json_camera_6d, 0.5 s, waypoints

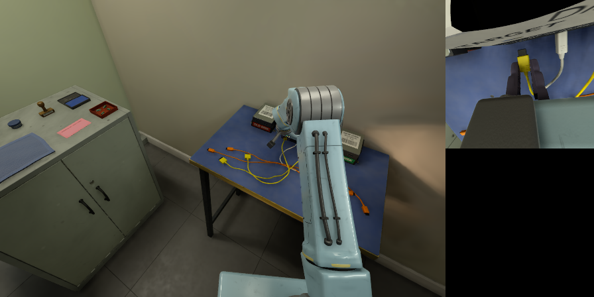R 277 -54 936, 24 36 90, 84 38 -38, 15. Base. Camera 678, 0 -70 -71
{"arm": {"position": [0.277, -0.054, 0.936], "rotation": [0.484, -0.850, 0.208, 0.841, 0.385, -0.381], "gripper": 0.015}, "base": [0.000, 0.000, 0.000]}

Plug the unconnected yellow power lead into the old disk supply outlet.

{"arm": {"position": [0.285, -0.063, 0.945], "rotation": [0.481, -0.852, 0.206, 0.840, 0.382, -0.385], "gripper": 0.000}, "base": [0.000, 0.000, 0.000]}
